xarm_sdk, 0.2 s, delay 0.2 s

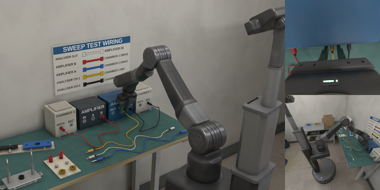R 749 -198 59, 27 -5 -96, -15 -99 0, 28. Base. Camera -657 1202 989, 62 -68 -39, -73 -68 4
arm.set_servo_cartesian([749.4, -198.3, 58.8, 179.7, -16.2, -8.6])
arm.set_gripper_position(213)
base.move(0.0, 0.0, 0.0)

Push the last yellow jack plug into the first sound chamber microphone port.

arm.set_servo_cartesian([741.0, -191.6, 79.5, 179.7, -16.1, -6.9])
